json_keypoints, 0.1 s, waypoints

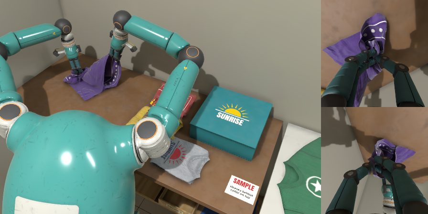R 578 10 189, 35 27 -90, -90 36 -24, 0, tips 0 -5 147, 12 7 148, -12 5 147. L 604 227 63, 3 -9 -99, 94 35 0, 0, tips 0 10 146, 12 -3 147, -12 -3 147. Base. Camera -488 -357 897, 73 12 -68, 16 -99 0
{"right": {"points": [535.7, -22.0, 297.2, 586.6, 6.8, 191.9, 568.6, 14.0, 187.1], "thumb": [0.0, -4.8, 146.6], "index": [11.5, 6.9, 148.5], "middle": [-11.5, 4.7, 146.8]}, "left": {"points": [599.5, 238.6, 182.8, 613.0, 230.8, 63.4, 594.2, 223.8, 63.4], "thumb": [0.0, 9.5, 145.6], "index": [11.5, -2.8, 147.1], "middle": [-11.5, -2.6, 146.5]}, "base": [0.0, 0.0, 0.000]}

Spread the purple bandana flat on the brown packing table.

{"right": {"points": [535.7, -22.2, 296.4, 587.5, 6.3, 191.4, 569.1, 13.7, 186.4], "thumb": [0.0, 13.3, 136.9], "index": [11.5, -9.7, 140.3], "middle": [-11.5, -7.2, 140.6]}, "left": {"points": [600.1, 238.7, 181.3, 613.8, 230.5, 61.9, 595.0, 223.6, 61.9], "thumb": [0.0, -6.1, 138.2], "index": [11.5, 9.1, 141.4], "middle": [-11.5, 9.0, 141.1]}, "base": [0.6, -0.2, 0.000]}
